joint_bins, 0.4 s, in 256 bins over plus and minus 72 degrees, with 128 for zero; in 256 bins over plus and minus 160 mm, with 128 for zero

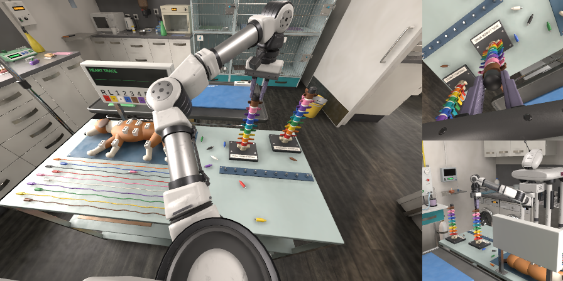R joints -30 108 71 79 74 112 143, 763 -116 338, 0 0 -100, 32 95 0, 27. Torso joints 635. Base. Camera 250 8 607, 69 7 -72, 10 -100 0

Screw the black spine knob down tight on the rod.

127 131 132 128 124 125 147 96 128 128 128 128
